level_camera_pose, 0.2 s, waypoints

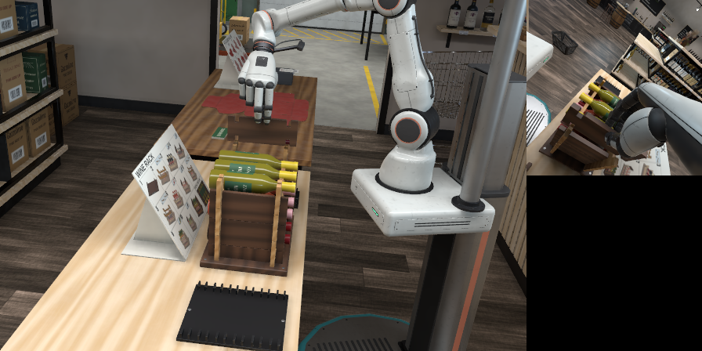R 35 531 1619, -1 100 -2, -11 -2 -99, 5, tips 22 53 176, 34 80 178, 8 80 178, -15 61 79, -31 59 72. Base. Camera 897, 3 41 91, 100 -6 0
R509633655499600498489498401005t500500500i500500500m500500500r500500500l500500500 B500500500

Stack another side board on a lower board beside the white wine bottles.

R508636655498600497490497401000t504537483i496481491m499481491l501500500
